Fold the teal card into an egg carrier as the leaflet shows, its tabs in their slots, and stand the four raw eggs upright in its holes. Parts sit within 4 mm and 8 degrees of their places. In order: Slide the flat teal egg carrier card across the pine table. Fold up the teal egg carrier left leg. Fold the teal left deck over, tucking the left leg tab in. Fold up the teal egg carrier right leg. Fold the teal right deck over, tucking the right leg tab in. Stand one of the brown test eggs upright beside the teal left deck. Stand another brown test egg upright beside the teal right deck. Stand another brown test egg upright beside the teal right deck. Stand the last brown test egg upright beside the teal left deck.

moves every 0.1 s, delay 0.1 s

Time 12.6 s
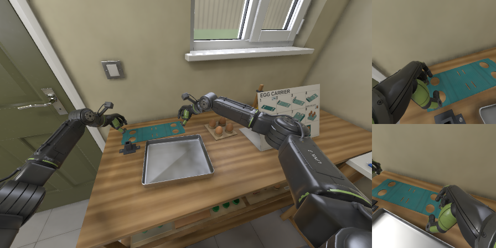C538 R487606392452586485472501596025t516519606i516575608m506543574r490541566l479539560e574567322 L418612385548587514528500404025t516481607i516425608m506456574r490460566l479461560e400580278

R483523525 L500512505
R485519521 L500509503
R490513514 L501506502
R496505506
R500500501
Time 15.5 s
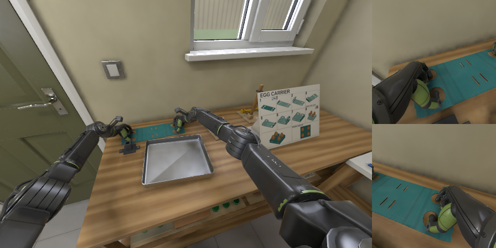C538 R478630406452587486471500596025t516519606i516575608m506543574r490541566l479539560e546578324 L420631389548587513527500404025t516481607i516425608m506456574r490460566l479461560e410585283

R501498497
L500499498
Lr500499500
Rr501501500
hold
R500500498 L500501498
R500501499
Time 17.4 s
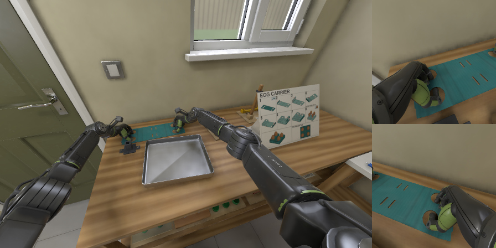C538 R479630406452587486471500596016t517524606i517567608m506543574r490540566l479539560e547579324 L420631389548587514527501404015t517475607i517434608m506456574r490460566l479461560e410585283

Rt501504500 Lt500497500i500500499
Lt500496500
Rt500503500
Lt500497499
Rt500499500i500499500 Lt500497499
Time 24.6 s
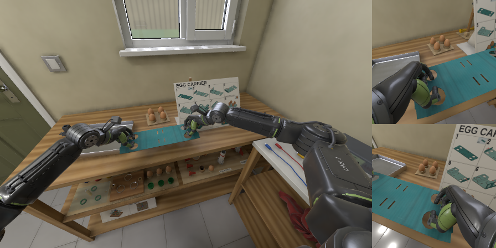C538 R497608372452587485471500596010t517531606i517565608m506545563r490543555l478542550e592565314 L438609356548587513527500404009t518469607i518435608m506455562r490457555l478458550e385588260

B498451501
B498458500
B499467500
B499478500
B500489501
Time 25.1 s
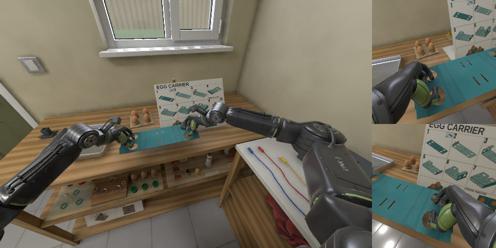C538 R496608372452586485471500596010t517531606i517565608m506545563r490543555l478542550e591565314 L438609356548587513527500404009t518469607i518435608m506455562r490457555l478458550e384588260

hold
hold
hold
hold
hold
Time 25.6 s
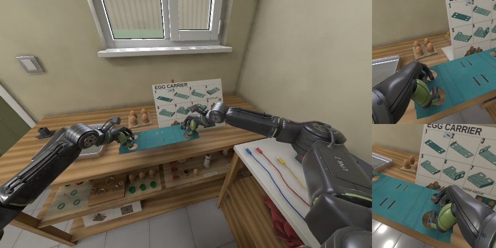C538 R497608372452587485471500596010t517531606i517565608m506545563r490543555l478542550e593565314 L438610356548587513527500404009t518469606i518435608m506455562r490457555l478458550e386588260

hold
hold
hold
R502506499 L502507500
R505515500 L504515501
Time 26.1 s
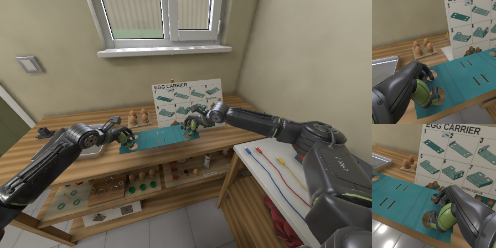C538 R497608372452587485471500596010t517531606i517565608m506545563r490543555l478542550e592565314 L438609356548587513527500404009t518469606i518435608m506455562r490457555l478458550e385588260

R507521501500501500500t503511495i502489495 L506521502t502489495i501510496
R507523501t502507497i501493497m500500499 L507524502t501493497i500506498
R507523501i501494497 L507524502500501500500t501495497i500505498
R506522501t502508497i502492496 L506523502t501493497i501506497
R504518500t502509497i502491496 L504519501t501492496i501508496
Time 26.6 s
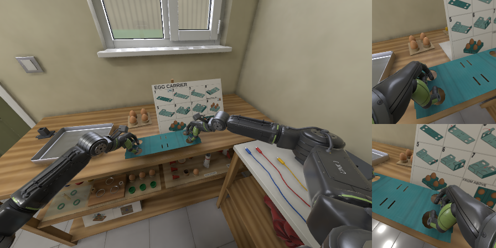C538 R500619373452586485472500596010t518531606i517565608m506545562r490543555l478542550e594570312 L441621357548587513526499403009t518469606i517435608m506455562r490457555l478458550e388593260

R502514499t502510496i502490495 L502515500t501493497i501506497
R501511499t501509497i501491496 L501511500t501495498i501505498
R500510499500501500500t500505498i500494497 L500510499
R499509499t501505498 L499509499
R499508499t501507497i501493496 L499508499
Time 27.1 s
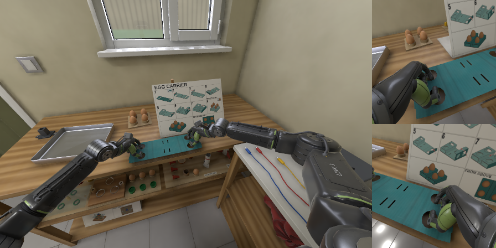C538 R502628373452586486472500596009t518531606i518565609m506545562r490543555l478542550e593574312 L443630358548587512526500403009t518469606i518435608m506455562r490457555l478458550e390597259

R500504499t502508497i502491496 L500504499
Rt502510496i502491496 Lt501493497i501506497
Rt502511495i502489495m500500501 Lt501492497i501507497
Rt501507497i500493497 Lt501491496i501509496
Rt501506497i500494497 Lt501489495
Lt502488495i502511495
R500499500t502508497i502492497
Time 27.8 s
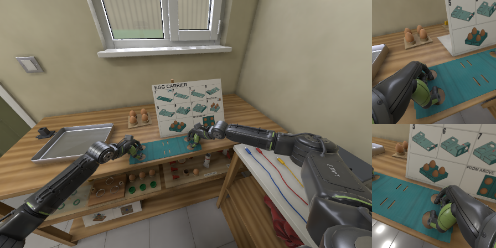C537 R501630374452586486472500596010t517531606i518565608m506545563r490543555l478542550e593575312 L443631358548587513526500403010t518469606i518435608m506455562r490457555l478458550e391598259

Rt502509496i502491496
R500499500t502510495i502490495
Rt501506497i500494497m500500499
Rt501506498
Rt501507497
Rt501504499i501496499 Lt501494497i501506497
Rt501500500i501500500m500500501 Lt499500500i500501500
Rt500498500i500502500 Lt500502500i500498500
Rt500495500i500505500 L500501498t499505500i499495500
Rt499490502i499510500m500499503r500499502l500499501 Lt499510501i499489500m500501503r500501502l500501501
Rt499491502m500499505r500498506l501498505 Lt498511501i498489500m500501506r500501505l500501503
Rt499494500i499504499m500500506r500499505l500498504 Lt498511502i498491500m500500507r500504507l501502506
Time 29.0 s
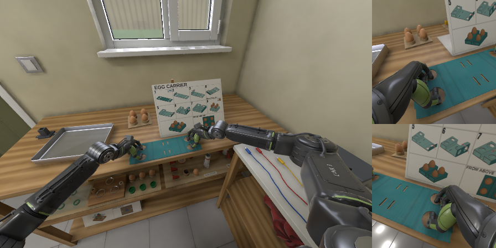C538 R501630374452586486472500596017t518525607i518570608m506545564r490542556l478542551e593575312 L443632358548587513526500403016t518474606i517431607m506455563r490457556l478458551e391598259

Rm500500506r500499503l501498506 Lt498508500i498494500m500500506r500502509l500501504
Rm500500505r500499505 Lm500500505r500500508l500500502
Rm500499504l501500504 Lt499499499i500501500m500501504l501501504
Rm500499503r500500504l500500502 Lt500492498i501507499m500501501r500499499l501501502
Rr500500502 Lt501487497i502512497m500500497r500500497l501500499
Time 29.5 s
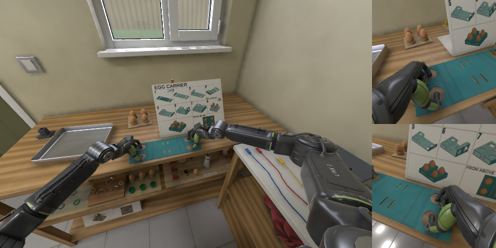C537 R501630374452586486472500596025t517520607i517574607m506544572r490540564l479539558e593575312 L443631358548587513526500403030t517484607i516421607m506456573r490460567l478460556e391598259

Rr500500502 Lt501486497i502512497m500500497r500500497
Lt500504501i499497502m500500502r500500501l500500502
R499495499r500501501 L500498498m500500504r500500502l500501503
R499489499e500492502 L500491498t499509502
R500483499 L500484499t499504501l500500501
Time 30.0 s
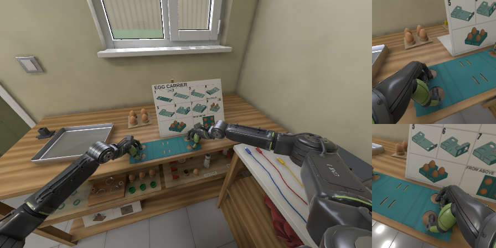C537 R501630374452586486472500596024t517520607i517574607m506543574r490540567l478539559e593575312 L443631358548587513526500403020t517477606i517428607m506457573r490460566l479461558e391598259

R500480499 L499480499
R500480499r500500499 L500480499
R500482499 L500482499
R500487499 L500487499
hold
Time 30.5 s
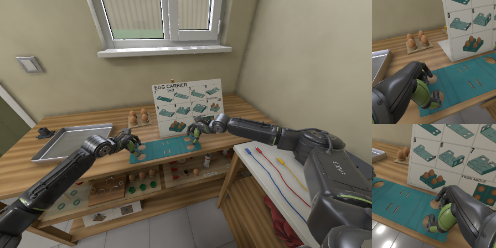C538 R501621374452586486473500596024t517520607i517574607m506543574r490541566l478539559e594570312 L443623357548587513526500403025t516481607i516425608m506456574r490460567l478461559e390595260

R499498499
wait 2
Lt500500501i500499502
Lt501505508i499493510
Lt501514516i498482516
Lt498524515i499476513
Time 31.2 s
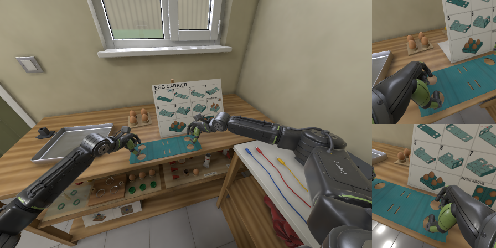C538 R501619374452586486472500596024t517520607i517574607m506543574r490541566l478539559e594570312 L443621357548587513526500403027t516482609i516423612m506456574r490460567l478461559e389594261

Lt497524508i500482506
Lt500516502i501492501
Lt500507499i501495499
Lt500503499
hold
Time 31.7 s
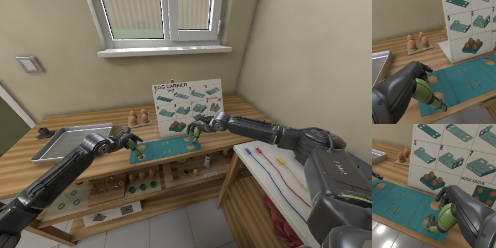C538 R501619374452586486472500596024t517520607i517574607m506543574r490541566l478539559e594570312 L443621357548587513526500403069t516511623i515397625m506456574r490460567l478461559e389594261

Lt500494501i500503501
R494498497 L496498499501500499500t500485501i500511501
R485498495 L491498498501500497500t500486501i500511501
R474497493 L487498496501500496500i500513500e491496492
R467497490 L483498495501500495500i499512500
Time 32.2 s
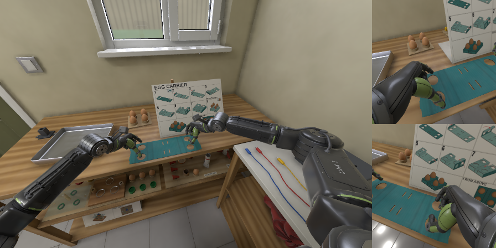C538 R498619373452586486472500596024t517520607i517574607m506543574r490541566l478539559e592570313 L441621357550586513526500403054t515500626i515405625m506456574r490460567l478461559e388594259

R463496489 L480497495502501493500t500498498i500513500
R462496489 L478497495502501492500t500490499i500512500
R462497489e473502512 L477496494503501492500t500488500i500512500
R463498489501501499500e470501512 L478496494503501493500t500488500i500512500
R463499490e470503510 L480497495502500494500t500490500i500512500
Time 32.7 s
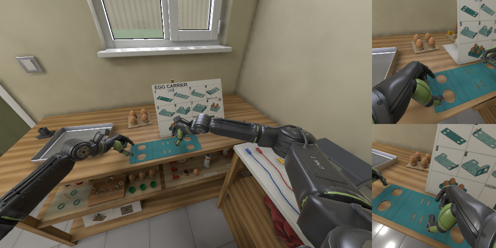C538 R479618368452586486472500596024t517520607i517574607m506543574r490541566l478539559e580572319 L431620355561578515524500403033t515488624i515424625m506456574r490460567l478461559e383593252

R464500490500500500500e470505508 L484497496502500494500t500491500i500505500
R466501489e470504507 L488498497501500495500t500491500i500505500
R467501490 L491498497501500497500t500501500
R468502490 L495498498501500498500t500495499i501511498m500500499r500500498l501500499
R468502490 Lt500496500i500501500m500500501r500500499l501500500
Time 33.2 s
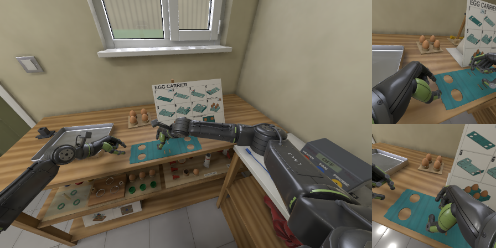C538 R459618362452587486473500596024t517520607i517574607m506543574r490541566l478539559e564574324 L422619353568571517524500403015t515476624i515435626m506456574r490460567l478461559e381593247

R469502491 Lt500496500m500500501
R470502491 Lt500497501r500500501l500500501
R476501492 Lt500498500
R482500494e482498500 Lm500500499
R490500496e489498500
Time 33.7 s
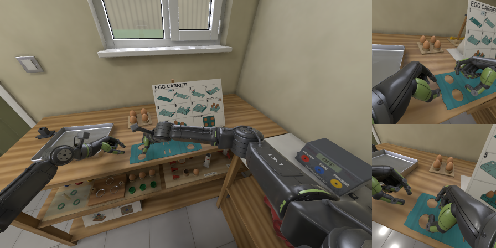C538 R442620358452587486473500596024t517520607i517574607m506543574r490541566l478539559e549577324 L422619353569571518524500403010t515471625i515436625m506456575r490460566l479461559e381593246

hold
hold
hold
hold
hold
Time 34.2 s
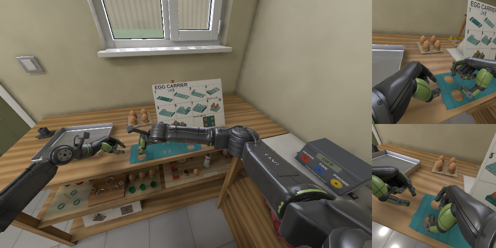C538 R440620357452587487473500596024t517520607i517574607m506543574r490541566l478539559e546576324 L422619353569571517524500403009t515470624i515436625m506456574r490460566l479461560e381593246

hold
R502499500
L502499500
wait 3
R501507500
R501515501500501501500
